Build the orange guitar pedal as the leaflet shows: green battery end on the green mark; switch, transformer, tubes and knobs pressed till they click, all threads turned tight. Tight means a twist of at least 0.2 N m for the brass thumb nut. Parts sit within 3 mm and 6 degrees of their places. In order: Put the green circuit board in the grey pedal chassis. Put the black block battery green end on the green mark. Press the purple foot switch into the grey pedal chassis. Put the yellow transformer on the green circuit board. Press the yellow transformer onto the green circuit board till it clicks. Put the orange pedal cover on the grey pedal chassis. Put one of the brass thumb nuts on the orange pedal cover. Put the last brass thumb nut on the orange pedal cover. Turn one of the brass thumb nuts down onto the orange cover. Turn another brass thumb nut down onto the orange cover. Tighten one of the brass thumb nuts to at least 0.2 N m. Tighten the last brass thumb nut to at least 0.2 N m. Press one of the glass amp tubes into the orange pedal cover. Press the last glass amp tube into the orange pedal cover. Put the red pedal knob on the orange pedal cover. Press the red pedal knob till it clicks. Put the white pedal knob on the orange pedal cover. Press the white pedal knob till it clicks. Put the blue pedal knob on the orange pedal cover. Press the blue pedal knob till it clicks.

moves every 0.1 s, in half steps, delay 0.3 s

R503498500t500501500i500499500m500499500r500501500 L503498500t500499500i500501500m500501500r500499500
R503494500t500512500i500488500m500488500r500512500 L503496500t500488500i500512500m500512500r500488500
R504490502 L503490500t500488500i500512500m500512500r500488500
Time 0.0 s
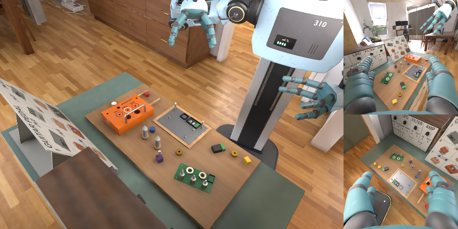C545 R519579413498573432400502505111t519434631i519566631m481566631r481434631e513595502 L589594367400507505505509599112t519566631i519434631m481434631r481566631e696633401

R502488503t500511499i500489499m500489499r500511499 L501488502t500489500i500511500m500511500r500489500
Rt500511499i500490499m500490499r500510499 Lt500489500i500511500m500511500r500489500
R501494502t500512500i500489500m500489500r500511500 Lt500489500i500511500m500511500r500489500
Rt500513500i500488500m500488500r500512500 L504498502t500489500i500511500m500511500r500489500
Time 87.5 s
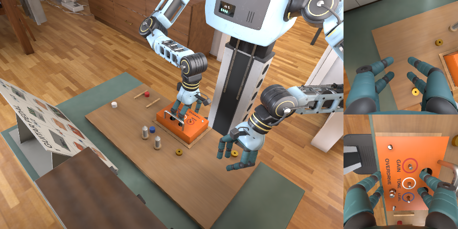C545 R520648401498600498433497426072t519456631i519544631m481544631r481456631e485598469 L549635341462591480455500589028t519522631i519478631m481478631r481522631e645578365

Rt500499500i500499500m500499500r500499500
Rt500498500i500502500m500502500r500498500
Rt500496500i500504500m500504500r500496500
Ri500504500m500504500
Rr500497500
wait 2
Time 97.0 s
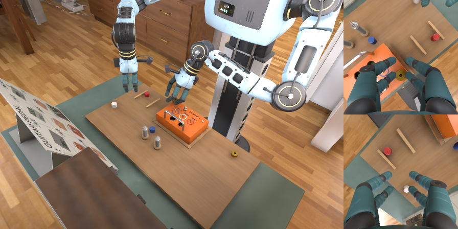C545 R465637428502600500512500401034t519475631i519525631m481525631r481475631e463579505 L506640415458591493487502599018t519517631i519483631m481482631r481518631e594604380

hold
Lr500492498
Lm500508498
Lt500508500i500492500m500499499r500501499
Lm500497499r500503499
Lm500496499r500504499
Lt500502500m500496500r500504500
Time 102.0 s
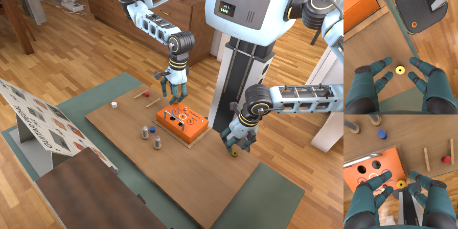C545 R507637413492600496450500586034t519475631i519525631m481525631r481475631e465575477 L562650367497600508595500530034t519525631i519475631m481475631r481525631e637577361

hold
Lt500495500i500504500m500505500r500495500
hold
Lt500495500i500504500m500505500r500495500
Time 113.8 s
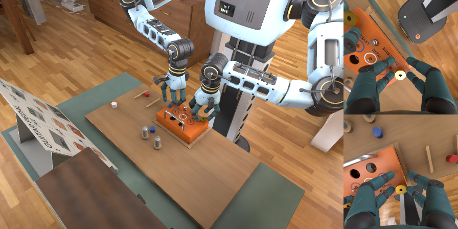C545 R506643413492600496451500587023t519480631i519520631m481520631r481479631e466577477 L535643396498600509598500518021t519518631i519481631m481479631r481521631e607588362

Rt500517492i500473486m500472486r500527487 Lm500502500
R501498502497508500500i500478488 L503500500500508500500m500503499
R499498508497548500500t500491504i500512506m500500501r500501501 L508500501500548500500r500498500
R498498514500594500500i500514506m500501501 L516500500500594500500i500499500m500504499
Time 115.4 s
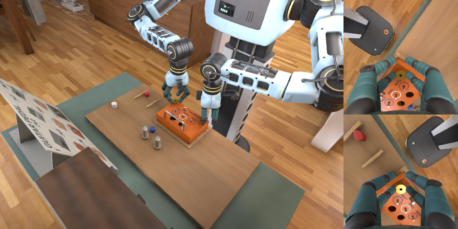C545 R509643420498600508598500520017t519483631i519517631m481519632r481482632e472591481 L540643391509600499487500401018t519517631i519483631m481482631r481518632e603578357

R516500485500656500500e531536511 L481498492500656500500
R513500485500648500500t500494500i500506500m500500498r500499498 L481498495500648500500t500506500i500494500m500501499r500499499
R509500488500608500500t500492500i500508500m500504499r500496499 L486498498498608501500t500508500i500492500m500497499r500503499
R505498493500562500500m500505499r500495499 L492498499498562501500m500495499r500504499
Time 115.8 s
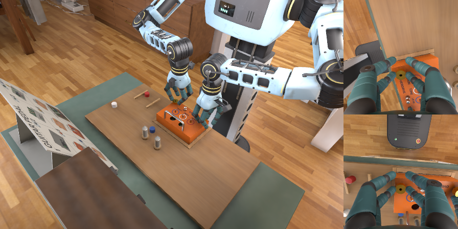C545 R513643418506600506572500430017t519483631i519517631m481518631r481482631e477597483 L538643388504600493411500454018t519517631i519483631m481482631r481519631e601573355

Rm500505500r500496499 Lm500495499r500504499
Rr500497500 Lm500496500r500504500
R501500502m500502501r500498501 L501500502m500497501
hold
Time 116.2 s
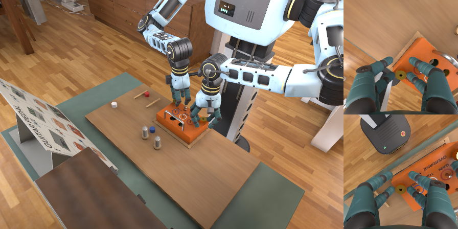C545 R515643416509600503525500403031t519476631i519523631m481521630r481478630e481602485 L536643387499600491400500508031t519524631i519477631m481480631r481521631e600569355

L501500502500500500500
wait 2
R497498510500452500500 L508498504500452500500
R494498515500404500500 L517496505500404500500
R489496519500366500500 L522496508500368500500
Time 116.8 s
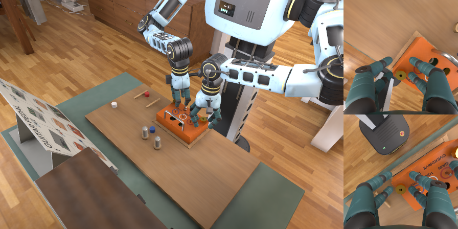C545 R515643416509600502521500402033t519475631i519525631m481525631r481475631e482602485 L536643387499600491401500512033t519525631i519475631m481475631r481525631e600569355

R486496518500352500500 L521496511500352500500
R484496515500348500500 L518498514500348500500e506526508
R481498512500346500500 L516498518500344500500e506524508
R479498506500344500500 L513500520500344500500
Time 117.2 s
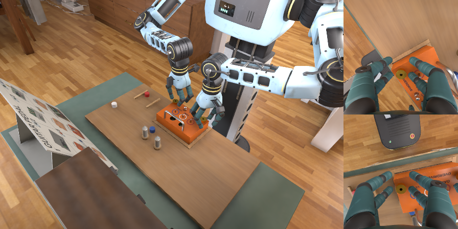C545 R514643418506600506566500425033t519475631i519525631m481525631r481475631e479599484 L538643388503600492407500463033t519525631i519475631m481475631r481525631e601572355

R478498502502344499500 L510500523499344498500
R478498497501344502500 L503500523500344500500
R481498492500344500500 L499500524500344500500
R483498488500344500500 L494500522500344500500
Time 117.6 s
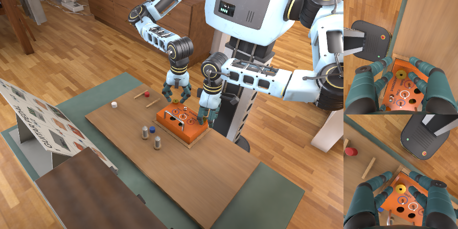C545 R510642420500600508600500500033t519475631i519525631m481525631r481475631e473592482 L540642390508600497468500405033t519525631i519475631m481475631r481525631e603576356

R486500485500344500500 L490500520500344500500
R489500483501344502500 L486500518500344500500e510528513
R492500481501344502500 L484500515500344500500e510526513
R500500480500344500500 L480502510500344500500
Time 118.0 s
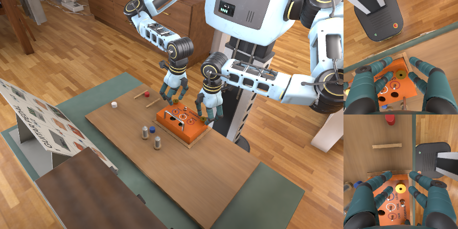C545 R507642418494600505565500576033t519475631i519525631m481525631r481475631e470585480 L540643394507600504551500414033t519525631i519475631m481475631r481525631e604581358

R504502479500352500500t500505500i500495500m500495500r500505500 L481502505500352500500t500494500i500505500m500505500r500496501
R505500486498392501500 L485502504501392502500
Rt500505500i500495500m500495500r500505500 Lt500494500i500505500m500505500r500495500
Rt500505500i500495500m500495500r500505500 Lt500496500i500505500m500505500r500494500
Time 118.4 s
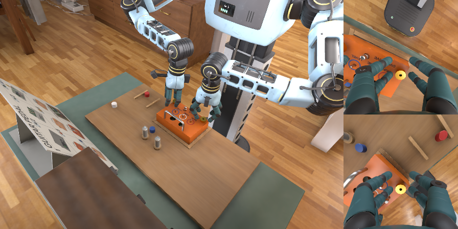C545 R506643415492600499484500599033t519475631i519525631m481525631r481475631e467580477 L537643396502600508599499483033t519525631i519475631m481475631r481525631e605586361

Rt500504499i500495499m500494499r500506499 L500498500498492501500t500491497i500513496m500513496r500487496
Rt500514494i500479491m500479491r500521491 Lt500483492i500526488m500526488r500474488
R501500502t500522489i500468482m500466481r500534481 Lt500501500i500499500m500502500r500499500
Rt500517491i500473485
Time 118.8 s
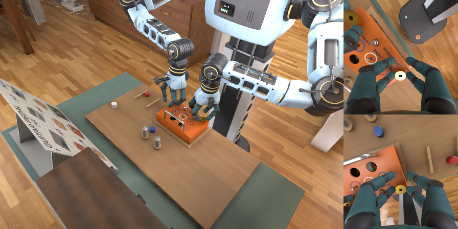C545 R506643413492600495450500587020t519482631i519518631m481519631r481481631e466577477 L535643396498600509598500519019t519517631i519482631m481481631r481518631e607589362

R501500502500508500500t500490505i500513506m500500501r500501501 L504498502500508500500m500502500
R499498508500548500500t500489505i500514506m500501501 L508500501500548500500r500498500
R498498514499594498500 L516500500500594500500i500498501m500504499
R499500521499630498500t500496501r500503500 L520500497500630500500
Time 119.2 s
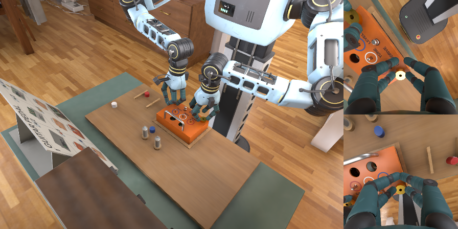C545 R506643413492600495450500587000t519493626i519504625m481516630r481483630e466577477 L535643396498600508598500519012t519515630i519487630m481481632r481518631e607589362

R501502524500646500500m500498500 L522500496500646500500m500505499
R506500523502652499500m500497499r500504499 L520498490500652500500r500497499
R509500521502654499500t500501500i500500501 L517498486500654497500r500496499e484464482
R515500519500656500500m500496499 L515500483500656497500m500505498
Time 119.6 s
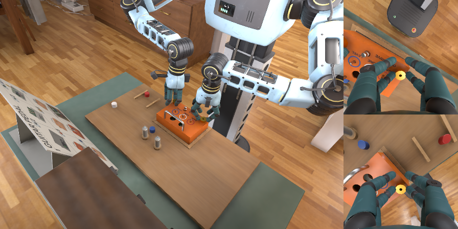C545 R506643415492600499497501600018t519483631i519517631m481519632r481481632e467579478 L537643396502600508595500470017t519516631i519483631m481481632r481518632e606586361

R518500516501656502500i500499500r500505498 L511500481499656498500m500506498
R520500512501656502500 L505500481500656500500r500495499
R522500508502656499500m500495499r500505498 L501498479500656500500
R524500504500656500500r500506499 L497498480499656498500
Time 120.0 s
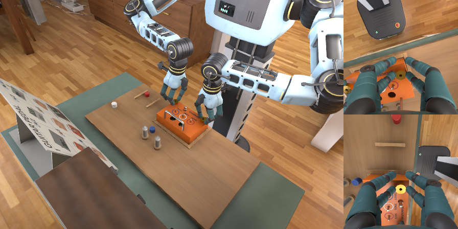C545 R507643418494600505566500575018t519483631i519517631m481519632r481481632e469585480 L540643394507600504550500413017t519516631i519483631m481482632r481518632e604581358

R524500499500656500500m500494498 L491498482499656498500r500494498
R522500496500656500500r500506498 L486498485499656498500m500506498
R520500490500656500500m500494498 L483498488500656500500r500493497e485466491
R517500486500656500500m500494498r500507498 L481500492500656500500
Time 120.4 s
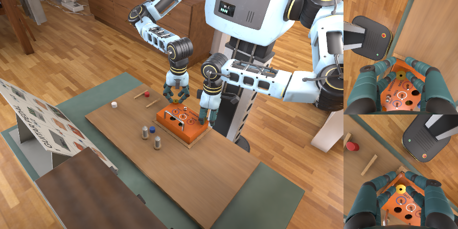C545 R510643420500600508600500499016t519483631i519516631m481519632r481482631e473592482 L540643390508600497466500406017t519516631i519483631m481482631r481519632e603577356

R513500485500648500500t500494500i500506500m500500498r500501498 L479498496500648500500t500507500i500494500m500500499r500499498
R509500488499608498500t500491500i500509500m500503498r500497498 L484498500500608500500t500509500i500492500m500496499r500503498
R505500493499562498500t500493500m500504498r500496498 L493498501500562500500m500495499r500503499
Rm500505499r500496499 Lm500495499r500504499
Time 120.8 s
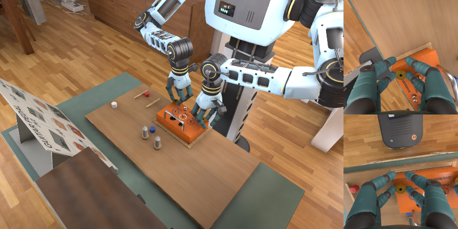C545 R514643418506600506564500423016t519483631i519516631m481518632r481482632e478599484 L538643388503600492407500464017t519516631i519483631m481483631r481518631e601572355

Rm500504501r500496501 Li500498500m500496500r500504501
Lm500497501
hold
hold
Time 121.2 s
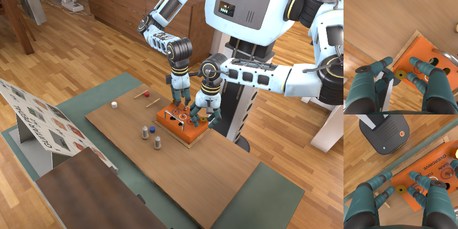C545 R515643416509600502522500402033t519475631i519524631m481522630r481478630e482602485 L536643387499600491401500510033t519525631i519476631m481478630r481522630e600569354

R497498510500452500500 L507498502498452501500
R494496515500404500500 L514496502498404501500
R491496517500366500500 L518496504500368500500
R487496515500352500500 L521496507500352500500
R483496514500348500500 L519498511500348500500
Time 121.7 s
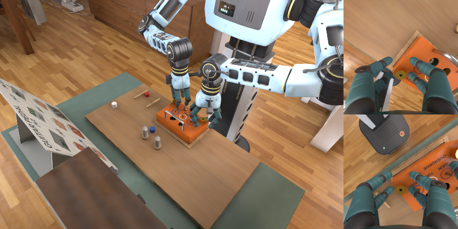C545 R515643417509600502526500404034t519475631i519525631m481525631r481475631e482602485 L536643387500600491400500506034t519525631i519475631m481475631r481525631e600569355

R479498512501346502500 L518500516500344500500e508522507
R478498507501344502500 L513500520500344500500e506524508
R480498503501344502500 L509500524499344498500
R479498496500344500500 L503498523500344500500
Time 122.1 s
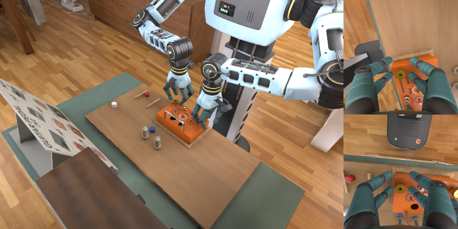C545 R513643419505600507586500449034t519475631i519525631m481525631r481475631e476596483 L539642388505600493423500436034t519525631i519475631m481475631r481525631e602574355

R479498493500344500500 L499500524500344500500
R483500488500344500500 L496500524500344500500
R486500485501344502500 L492500522500344500500
R491500482501346502500 L486500518500344500500
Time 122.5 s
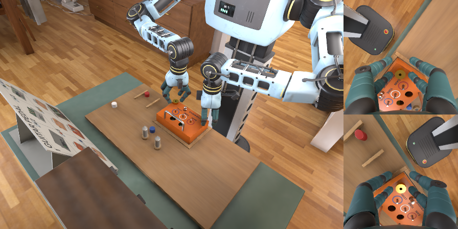C545 R509642419497600508595500532034t519475631i519525631m481525631r481475631e471589481 L540642391508600500499500400034t519525631i519475631m481475631r481525631e603578357

R494500479500346500500 L483502514500344500500
R498500478500344500500 L480502510500344500500e511526514
R502500480500352500500t500505500i500495500m500495500r500505500 L481502505501352502500t500496500i500505500m500505500r500495500
R505500486500392500500 L485502504501392502500
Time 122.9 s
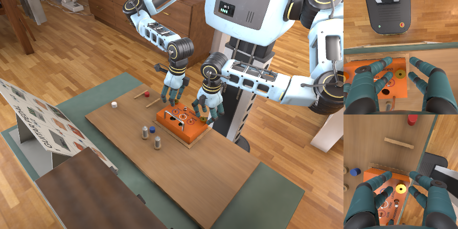C545 R507643417492600504547500588034t519475631i519525631m481525631r481475631e468583478 L539642394506600505568500427034t519525631i519475631m481475631r481525631e605583359

R502500493500438500500t500505500i500495500r500505500 Lt500496500i500505500m500505500r500495500
R502500499t500505500i500495500m500496500r500505500 Lt500496500i500505500m500505500r500495500
Rt500504499i500494499m500494499r500506499 L501498502498492501500t500496500m500504500
Rt500514494i500478491m500478491r500522491 L501498502t500498499i500505498m500505498r500495498
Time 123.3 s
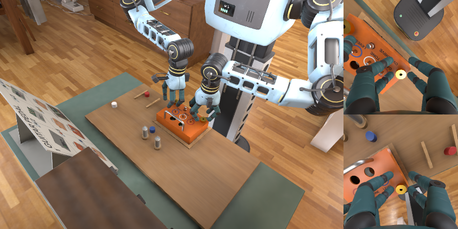C545 R506643413492600497460499592027t519479631i519522631m481522631r481478631e467578477 L535643396500600509600500509028t519522631i519478631m481478631r481522631e606587362

Rt500523488i500466480m500465480r500535480 Lt500489495i500519491m500520491r500480491
Rt500519490i500471482m500466480r500534480 Lt500480490i500531482m500533481r500467481
Rt500491505i500513506m500500501r500500501 Lt500478489i500532479m500538476r500462476
Rt500489505i500514506 Lt500487493i500519488m500535478r500465478
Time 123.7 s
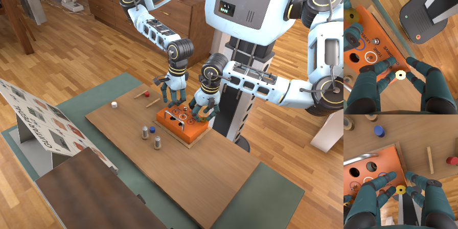C545 R506643413492600496449499586010t519487629i519513629m481517631r481483631e466577477 L535643396498600508598500520019t519518631i519483631m481482631r481519631e607588362

Lt500494497i500510494m500528485r500472485
Rr500502500 Lt500499500i500501499m500520491r500480491
R501500502500508500500t500499500 L501498502500508500500t500506502i500492503m500510496r500490496
R499500508498548501500m500497500r500503499 L508498501500548500500t500511504i500485506m500502500r500498500
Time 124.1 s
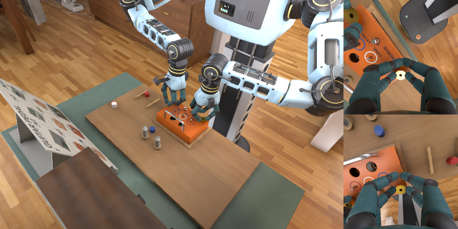C545 R506643413492600496449500586001t519490629i519507627m481518631r481482631e466577477 L535643396498600508598500520000t519508626i519499624m481484630r481516630e607588362

R497500515498594501500t500501500 L516498500500594500500
R499500521500630500500m500496499r500504499 L520498497500630500500t500498500i500503499m500514495r500485495
R503500523500646500500 L521498494499646498500t500483492i500523487m500530484r500469484
R506500523500654500500m500496499 L520498490499652498500t500473484i500537473m500543469r500457469
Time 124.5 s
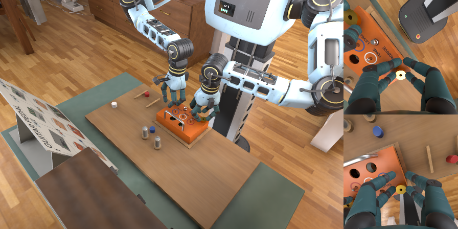C545 R506643413492600496456500590018t519483631i519517631m481519632r481482632e467577477 L535643396499600509599500513007t519514628i519492627m481483630r481518630e607588362

R510500523500656500500m500495499 L517498486499656498500t500481488i500527480m500541471r500459471
R515500519500656500500r500505498 L515498483500656500500t500490495i500515490m500535479r500466479e485464484
R518500516500656500500m500495498 L511498481502656499500t500496498i500506496m500527486r500473486
R521500511501656502500m500494498 L506498478500656497500t500502501i500498501m500519492r500482492
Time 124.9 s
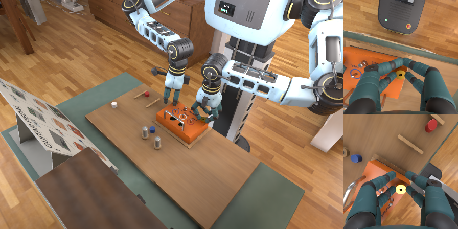C545 R506643416492600502518500598017t519483631i519517631m481519632r481482632e468582479 L538643395504600507587500451000t519509626i519498624m481483630r481516630e605584360

R523500507501656502500r500505499 L501498479499656498500t500508504i500489505m500509497r500491497
R525500503500656500500e523536510 L497498480499656498500t500512504i500484506m500502499r500498499
R524500499500656500500m500493497r500506498 L492498481500656500500t500505502i500492503m500509497r500493497
R522500493500656500500 L488498484500656500500t500491496i500511495m500523490r500478490
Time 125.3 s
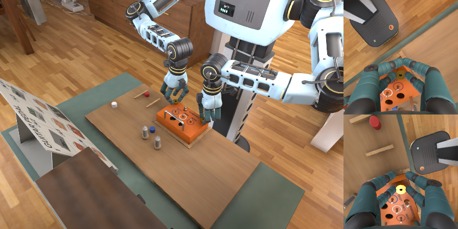C545 R509643419497600508591500540017t519483631i519517631m481518632r481482631e471589481 L540643392508600501509500400000t519510626i519498623m481483630r481516630e603579357

R520500490500656500500 L485498487500656500500t500478489i500530482m500537478r500463478
R516500485500656500500m500493498r500507498 L480498490500656500500t500474485i500534474m500544467r500456468
R513500485500648500500t500493500i500506500m500499498r500500498 L481498495500648500500t500483489i500524480m500542469r500458469e491468492
R509498488500608500500t500492500i500508500m500503498r500497498 L486498498498608501500t500491495i500513490m500533480r500467480
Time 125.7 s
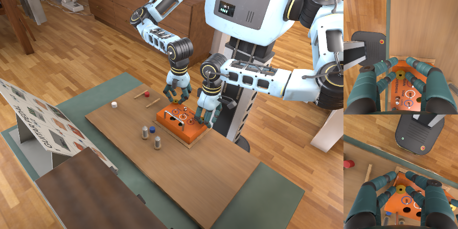C545 R512643419504600508590500457017t519483631i519517631m481518631r481482631e475595483 L539643388506600494430500429010t519515629i519490627m481483631r481517630e602574356

R505498493499562498500t500493500m500504498r500496499 L492498499498562501500t500507503i500491504m500511495r500489495
Rm500504499r500496499 L497498500t500519506i500474508m500494501r500507501
Rm500504501r500496501 Lt500519506i500473508m500491501r500509501
Lt500512503i500481505m500491501r500509501
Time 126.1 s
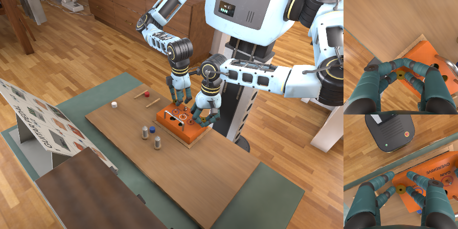C545 R515643417508600503532500405027t519478631i519521631m481519630r481480630e481601484 L536643387500600491400500500000t519509625i519499622m481484630r481516630e600570355

Rr500498501 Lm500494500
Rm500501501 Lt500500499i500498501m500498500r500502500
Lt500499500
Li500501500m500501500r500499500
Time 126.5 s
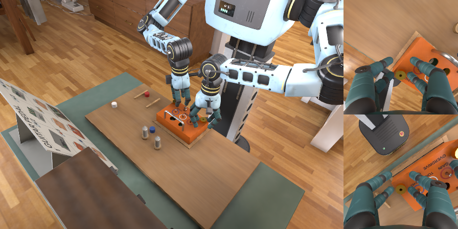C545 R515643416509600502521500402033t519475631i519525631m481524630r481476630e481602485 L535643387499600491401500512036t519527632i519475630m481476631r481524631e600569354

Lt500499500
hold
Lt500499500i500501500
hold
Lt500499500i500501500
R500500503500492500500 L501498502500492500500i500501500
R496498508501452502500 L510498503500452500500
R494498515501406502500 L517498505500406500500
R491496517500370500500 L521496507500372500500
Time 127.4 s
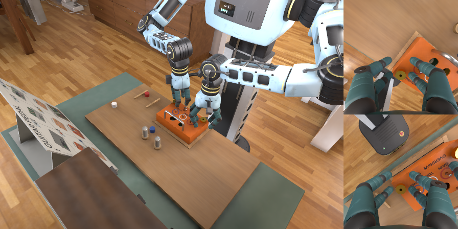C545 R515643416509600502521500402034t519475631i519525631m481525631r481475631e481602485 L535643387499600491401500511035t519526631i519474631m481475631r481525631e600569354

R488496517500354500500 L522496508500354500500
R484498515500348500500 L520498512500348500500
R481498512500346500500 L516500518500346500500
R479498506500344500500 L514500522500344500500e509526508
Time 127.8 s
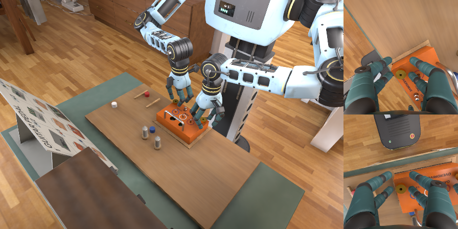C545 R514643418506600506566500425034t519475631i519525631m481525631r481475631e478599484 L538643387503600492407500463035t519525631i519475631m481475631r481525631e601571355

R478498502503344500500 L509500524500344500500e506524508
R478498497501344502500 L504498525500344500500
R479498493501344502500 L499500524500344500500
R483498488500344500500 L494500522500344500500
